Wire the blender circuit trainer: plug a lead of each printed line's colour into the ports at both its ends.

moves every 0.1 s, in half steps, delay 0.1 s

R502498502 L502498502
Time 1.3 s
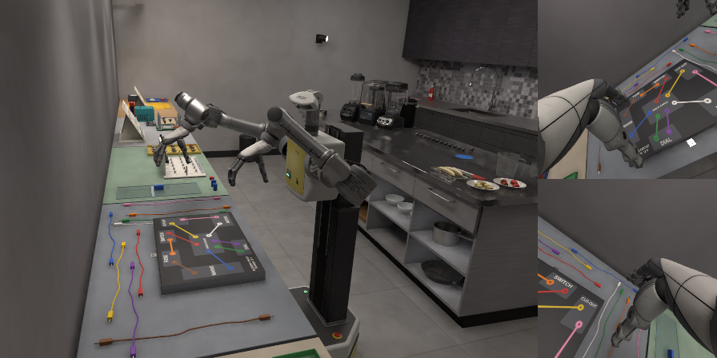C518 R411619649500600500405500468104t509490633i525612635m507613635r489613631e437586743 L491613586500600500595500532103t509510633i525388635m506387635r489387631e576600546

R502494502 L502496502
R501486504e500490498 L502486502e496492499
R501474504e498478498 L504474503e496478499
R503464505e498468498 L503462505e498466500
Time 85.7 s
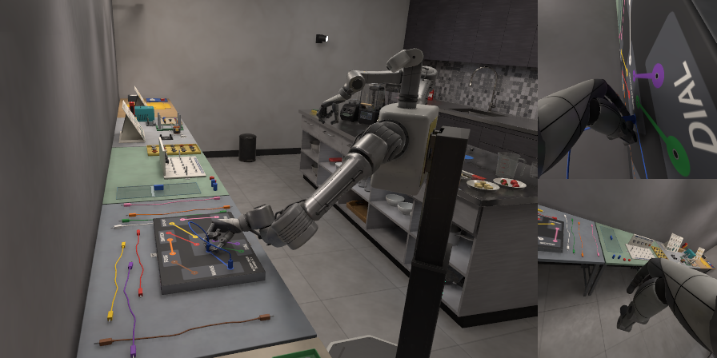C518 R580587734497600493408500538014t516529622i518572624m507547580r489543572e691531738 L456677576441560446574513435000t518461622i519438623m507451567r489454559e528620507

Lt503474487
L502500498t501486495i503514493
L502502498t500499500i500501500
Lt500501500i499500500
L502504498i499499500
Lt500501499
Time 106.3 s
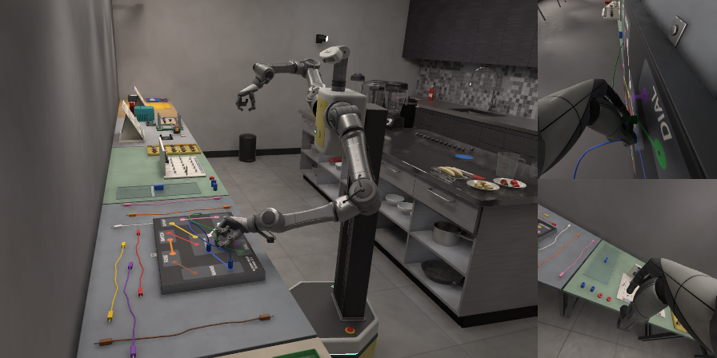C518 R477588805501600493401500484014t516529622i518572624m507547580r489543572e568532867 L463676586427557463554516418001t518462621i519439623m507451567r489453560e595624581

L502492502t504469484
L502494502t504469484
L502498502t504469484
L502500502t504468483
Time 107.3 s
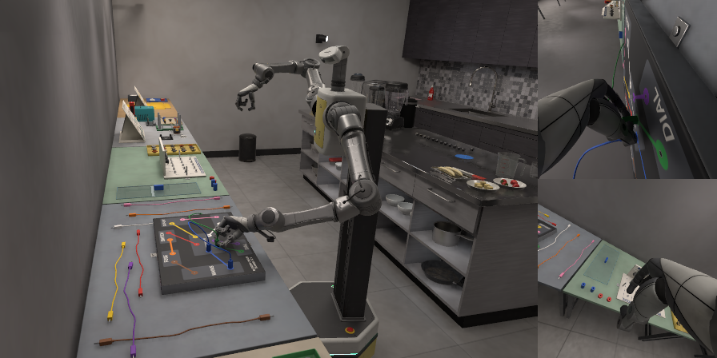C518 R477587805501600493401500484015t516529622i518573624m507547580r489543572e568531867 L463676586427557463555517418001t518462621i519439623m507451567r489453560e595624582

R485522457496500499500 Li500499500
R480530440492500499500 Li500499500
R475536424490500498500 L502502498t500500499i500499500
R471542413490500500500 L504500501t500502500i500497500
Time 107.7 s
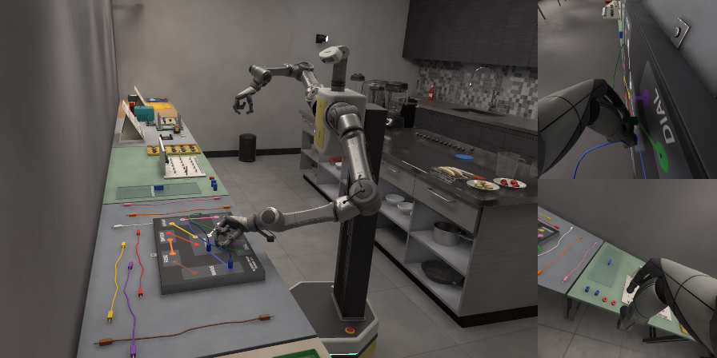C518 R474592796502599490401501484016t516528622i518573624m507547580r489543572e558538868 L463676586427557463555517418004t517465622i519438623m507451567r489453560e595624582

R470544409490500500500 L515486507t499506500i499491500m500501503r500501503
R470544407488500500500 L530466514t498509501i498490500m500501506r500501505
R472542408488500500500 L543436520t499506500i499493500m500501506r500501506
R474544408488502500500e402556458 L549412523t499502500m500500507r500501506
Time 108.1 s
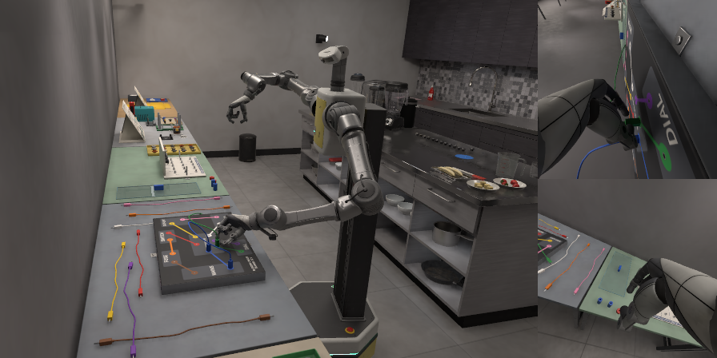C518 R466601777503598482401500484016t516528622i518573624m507547580r489543572e535552865 L465673587427557463555517418012t516469622i518430623m507452570r489454563e599623582

R472546410488502500500 L541390522t500499500m500500506r500501505
R470546409488500500500 L528376515500500500500m500500506r500502504
R467546411488500500500 L513368508503498494500r500502503
R467546411486502499500 L503366509505496485500r500501502e477374447
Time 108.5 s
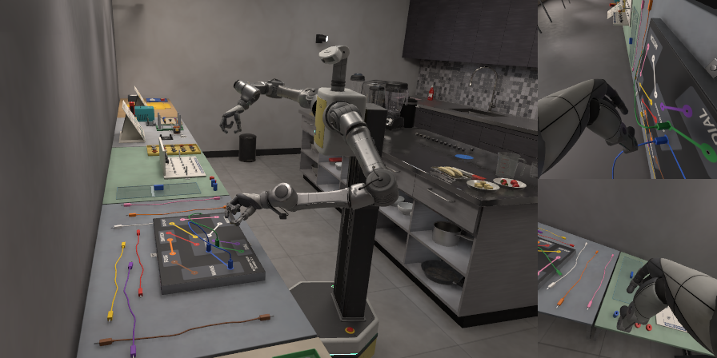C518 R460611757504596473401500485016t516528622i518573624m507547580r489543572e515564856 L474651591427557463555517418015t516472622i518427623m507452578r489455569e608611576

R469546411486502499500 L490378521512492470500e443340443
R471546411486500499500 L479396535518486458500e405312452
R471546415486500499500 L474422544518484457500e393330475
R470544419486500499500 L471448546518484458500e398384492
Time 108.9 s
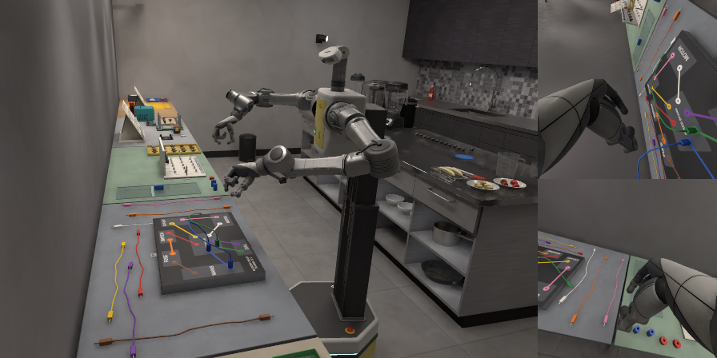C518 R453620736506593464401500485016t516528622i518573624m507547580r489543572e502576842 L472627595442574464563512423015t516471622i518427623m507452580r489456571e598578565

R470544417488502500500 L474454540519484463500e413444500
R471546415488502500500 L478444533521482463500e422480502
R471544411486500499500 L481434529526480460500e420502504
R471546411486500499500 L478426531530478459500
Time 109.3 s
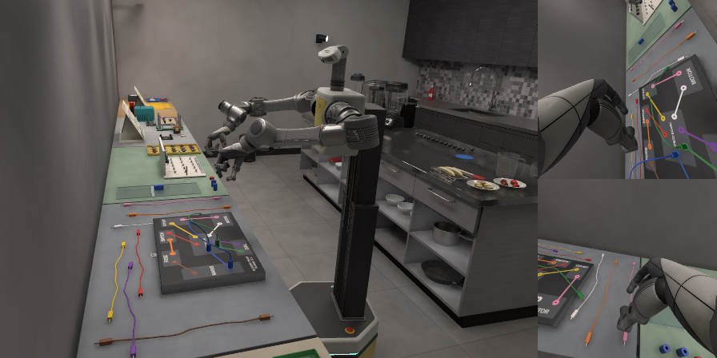C518 R446630717507589456401501485016t516528622i518573624m507547580r489543572e493588828 L467617603471591470574502433015t516471622i518427623m507452580r489456571e579562564

R469548411488502500500 L476420534534476455500
R467548413488502500500 L474416534537472454500
R468554417488502500500 L479412535541470455500
R471562426488502500500 L488412534542468457500
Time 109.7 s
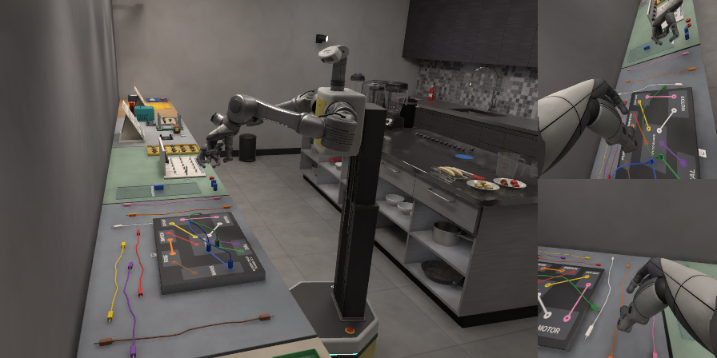C518 R440640697509585448401501485016t516528622i518573624m507547580r489543572e488598811 L463602610506599491584490447015t516471622i518427623m507452580r489456571e561564566

R479576437487502502500 L521428530544466459500
R484588454489502502500 L560452525544464461500
R493590472492500501500 L593476515543464465500
R498586487494500501500 L606494509540466471500
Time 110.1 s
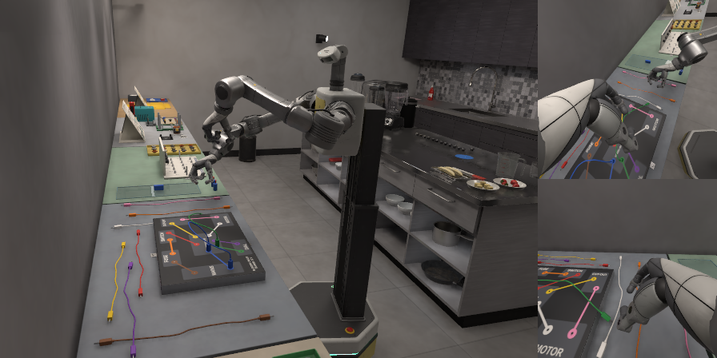C518 R434655682509581441401501486016t516528622i518573624m507547580r489543572e488608797 L468588617533590527590478463015t516471622i518427623m507452580r489456571e555562568

R498572498 L597506505533472477500
R497556506e515534482 L574510505523480486500
R497534508e510522490 L542508506512488492500
L516504503
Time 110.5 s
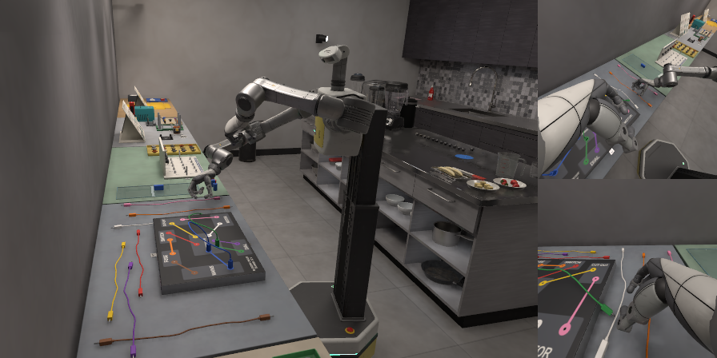C518 R434670679509579439401500485016t516528622i518573624m507547580r489543572e491616792 L487587620539574554592470476015t516471622i518427623m507452580r489456571e577547566

R499502504
hold
L506500501
hold
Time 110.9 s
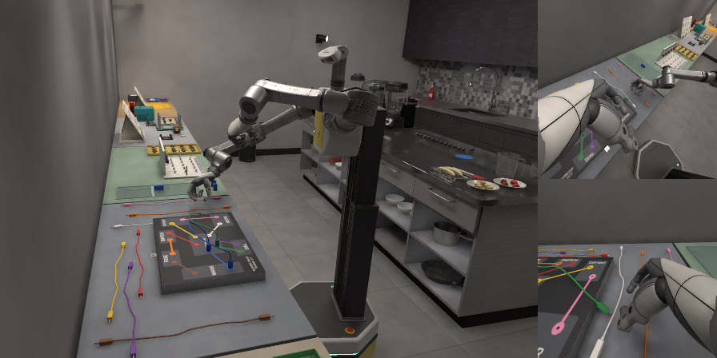C518 R433673680509579439401500486016t516528622i518573624m507547580r489543572e492617792 L488587620539573557592469477015t516471622i518427623m507452580r489456571e579544567

hold
R501496506
hold
hold
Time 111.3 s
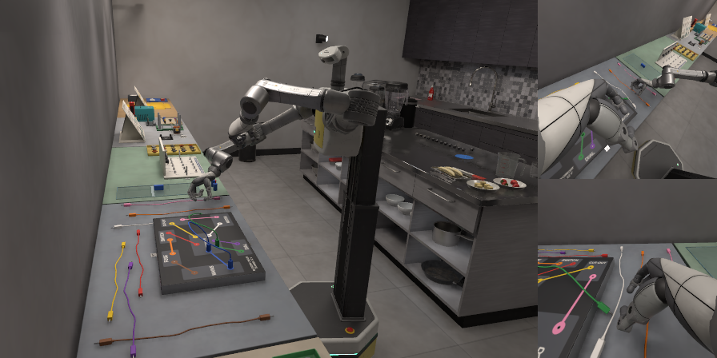C518 R433672680509579439401500486016t516528622i518573624m507547580r489543572e492617792 L489588620539573556592469477015t516471622i518427623m507452580r489456571e579544567

hold
hold
R509508494490506498500t500498500i500502500
R513520482482512499500
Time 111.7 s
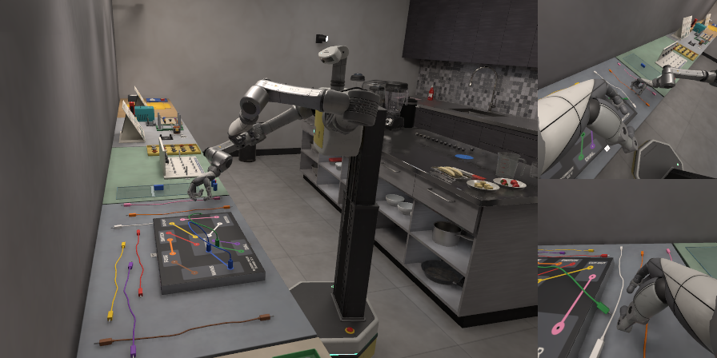C518 R433672680509579439401500486016t516528622i518573624m507547580r489543572e492617792 L489588620539573557592469477015t516471622i518427623m507452580r489456571e579543567

R517532475472516499500
R517536473468518498500
R514532478474516499500i499500500
R509524483486510499500
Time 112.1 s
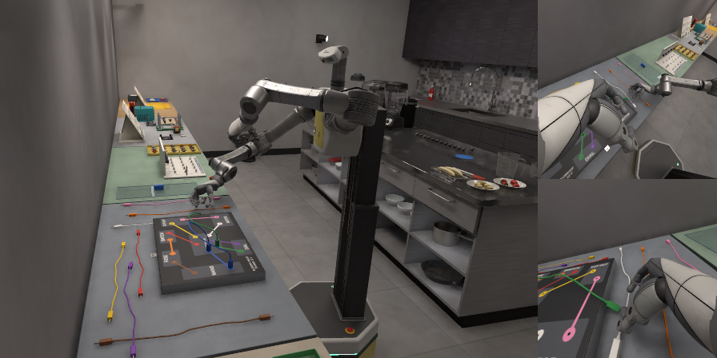C518 R436679673502564423400500498019t516526622i518575624m507547580r489543572e503632788 L489588620539573556592469477015t516471622i518427623m507452580r489456571e579544567

R506516489494506501500
R503510494496504501500
hold
hold
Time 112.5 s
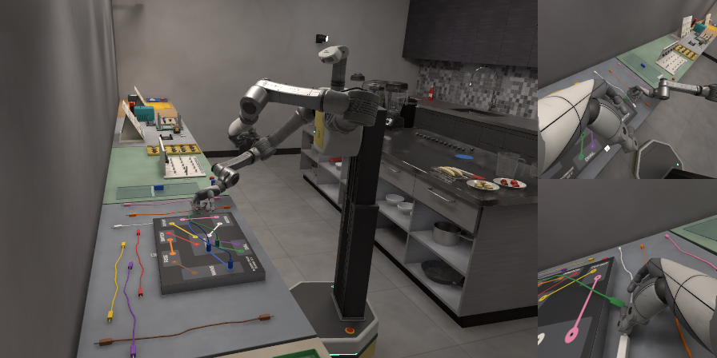C518 R437682671499561421400500501019t516526622i517575624m507547580r489543572e505635786 L489588620539573556592469477015t516471622i518427623m507452580r489456571e579544567

hold
R503486509498498500500
R503474519496498501500
R502466533494498501500
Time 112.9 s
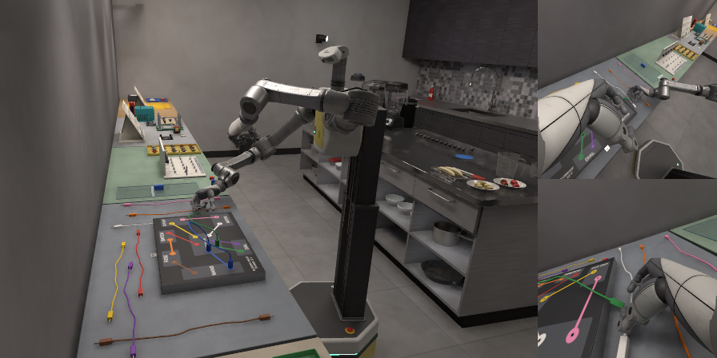C518 R437680673500560420400500500019t516526622i517575624m507547580r489543572e505635788 L489588620539573557592469477015t516471622i518427623m507452580r489456571e579544567

R503466541492496501500
R501478537492496499500
R501492527
R503498517498498500500
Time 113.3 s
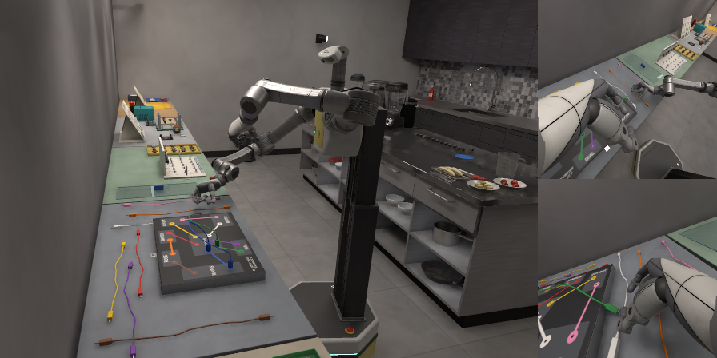C518 R437675679501557418400500499019t516526622i517575624m507547580r489543572e504632795 L489587620539573556592469477015t516471622i518427623m507452580r489456571e579544567

R504500513
R503498509
hold
hold
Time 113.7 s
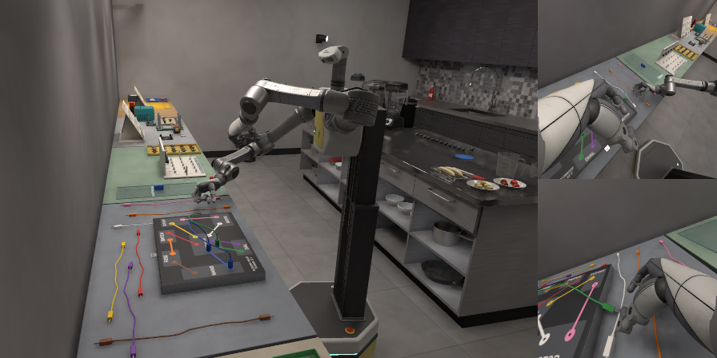C518 R437675681502556417400500498019t516526622i517575624m507547580r489543572e504631798 L489588620539573557592469477015t516471622i518427623m507452580r489456571e579544567

hold
hold
hold
R502498500
R500500500
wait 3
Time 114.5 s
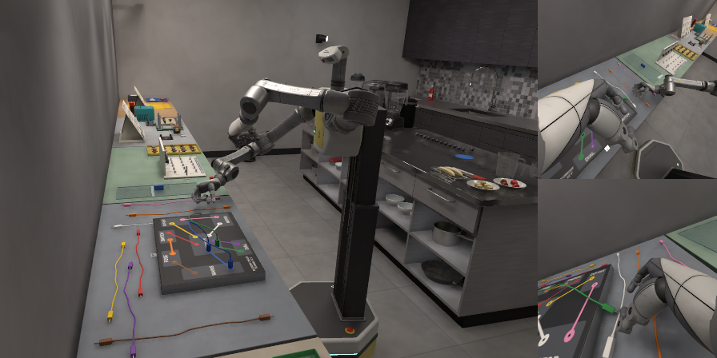C518 R436676681502556417400500498019t516526622i517575624m507547580r489543572e503631797 L489588620539573556592469477015t516471622i518427623m507452580r489456571e579544567

R501496484501492508500
R498496465503484517500
R495500450505482519500
R496506444505484515500
